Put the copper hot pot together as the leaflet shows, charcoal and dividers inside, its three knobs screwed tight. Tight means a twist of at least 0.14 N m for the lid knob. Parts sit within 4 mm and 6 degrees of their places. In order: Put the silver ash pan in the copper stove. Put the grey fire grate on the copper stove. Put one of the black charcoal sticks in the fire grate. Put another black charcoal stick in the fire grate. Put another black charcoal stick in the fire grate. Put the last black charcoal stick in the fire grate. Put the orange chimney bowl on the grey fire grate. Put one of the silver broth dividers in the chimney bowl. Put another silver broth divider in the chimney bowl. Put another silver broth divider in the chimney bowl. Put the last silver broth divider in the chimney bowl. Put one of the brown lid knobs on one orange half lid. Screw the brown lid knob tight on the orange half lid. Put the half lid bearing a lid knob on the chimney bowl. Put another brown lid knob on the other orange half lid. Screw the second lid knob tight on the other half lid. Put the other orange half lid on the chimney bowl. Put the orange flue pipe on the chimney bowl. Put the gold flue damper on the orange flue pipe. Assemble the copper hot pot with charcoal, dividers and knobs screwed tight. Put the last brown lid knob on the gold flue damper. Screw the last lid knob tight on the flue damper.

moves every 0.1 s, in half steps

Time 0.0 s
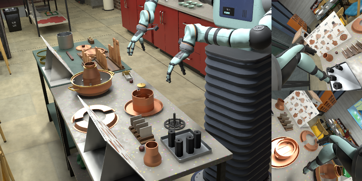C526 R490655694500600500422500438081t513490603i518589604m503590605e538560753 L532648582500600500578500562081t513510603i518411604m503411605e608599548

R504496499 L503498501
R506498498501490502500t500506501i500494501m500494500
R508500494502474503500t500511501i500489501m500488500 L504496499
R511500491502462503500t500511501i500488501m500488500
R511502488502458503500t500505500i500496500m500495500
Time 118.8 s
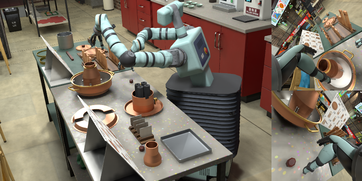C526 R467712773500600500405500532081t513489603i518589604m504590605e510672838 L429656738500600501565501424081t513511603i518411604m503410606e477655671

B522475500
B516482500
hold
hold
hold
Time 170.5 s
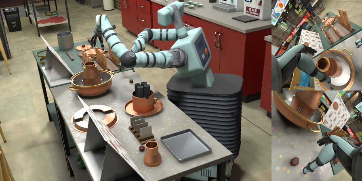C526 R469713769500600500405500532081t513489603i518589604m504590605e511671834 L430657734501600501565500424081t513511603i518411604m503410606e479655666

hold
B504496500
B512487500
B521479499
B525475499
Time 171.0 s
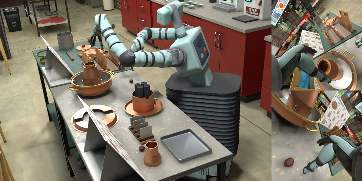C526 R467713775500600500405500532081t513489603i518589604m504590605e509672841 L428657740500600501565501424081t513511603i518411604m503410606e476655674

B521478499
B511489500
hold
hold
hold
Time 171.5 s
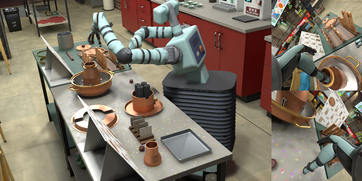C526 R464712782500600500405500532081t513489603i518589604m504590605e506671848 L425656747500600501565501424081t513511603i518411604m503410606e474655680

hold
hold
hold
hold
hold
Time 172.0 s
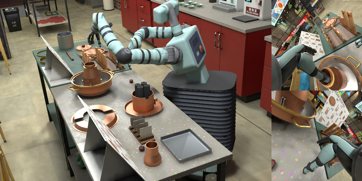C526 R463713783500600500405500532081t513489603i518589604m504590605e506671848 L425657749501600501565500424081t513511603i518411604m503410606e473655681

hold
hold
hold
hold
hold
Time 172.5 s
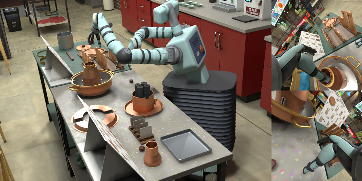C526 R463713783500600500405500532081t513489603i518589604m504590605e506672848 L425657748501600500565500424081t513511603i518411604m503410606e473655681

hold
hold
hold
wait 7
B498502500
B491510500
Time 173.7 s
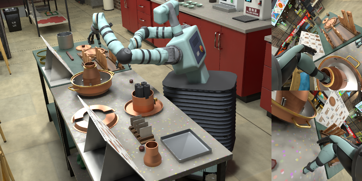C526 R464713783500600500405500532081t513489603i518589604m504590605e506672847 L425657748501600500565500424081t513511603i518411604m503410606e474655680

B482521501
B476527501
B478525501
B486516500
hold
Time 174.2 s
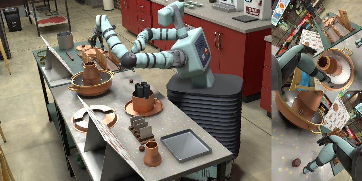C526 R469712766500600501405499532081t513489603i518589604m504590605e511671833 L431657730500600502565501424081t513511603i518411604m503410606e479655666

hold
hold
hold
hold
hold
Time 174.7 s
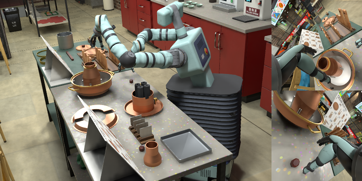C526 R469713768500600500405500532081t513489603i518589604m504590605e511671833 L430657733500600501565500424081t513511603i518411604m503410606e479655665

hold
hold
hold
hold
hold
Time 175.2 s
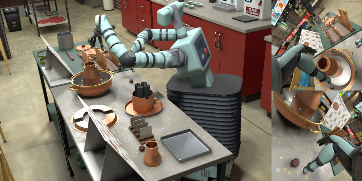C526 R468713768500600500405500532081t513489603i518589604m504590605e511672833 L430657733501600501565500424081t513511603i518411604m503410606e479655666

hold
hold
B506494500
B515483500
B522475500
